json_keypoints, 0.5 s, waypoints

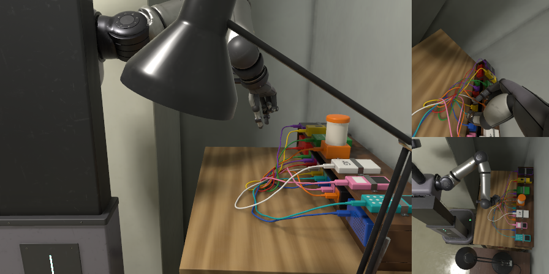R 10 -487 195, -4 -14 -99, 86 -51 4, 15, tips 13 20 104, 13 58 105, 6 36 62, -9 34 55. Base. Camera -808 -350 392, 96 1 -28, 0 -100 -1
{"arm": {"points": [13.9, -469.3, 313.9, -5.3, -477.8, 194.5, 24.5, -495.3, 196.0], "thumb": [13.1, 20.1, 104.0], "index": [12.7, 58.2, 105.4], "middle": [5.6, 36.3, 61.9], "ring": [-8.5, 33.9, 55.1]}, "base": [0.0, 0.0, 0.000]}

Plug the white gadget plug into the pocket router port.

{"arm": {"points": [27.5, -451.1, 331.0, 13.5, -440.2, 211.0, 41.0, -462.0, 211.0], "thumb": [13.2, 19.9, 104.0], "index": [12.5, 58.2, 105.4], "middle": [5.5, 36.4, 62.1], "ring": [-8.6, 33.8, 54.9]}}
